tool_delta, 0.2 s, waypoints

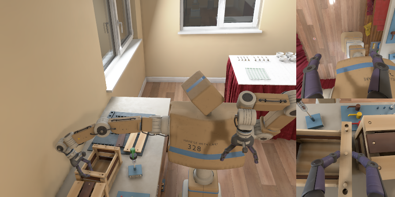R -420 1116 1064, 55 82 -16, -26 -1 -97, 23, tips 0 -19 145, 0 20 146. L 364 832 833, 0 100 0, -99 0 17, 126, tips 0 75 146, 0 -74 147. Base. Camera 1271, -3 50 86, 100 6 0

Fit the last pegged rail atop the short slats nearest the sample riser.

R495499508500501500485t500528486i500459477 L500499500500500500500 B500500500
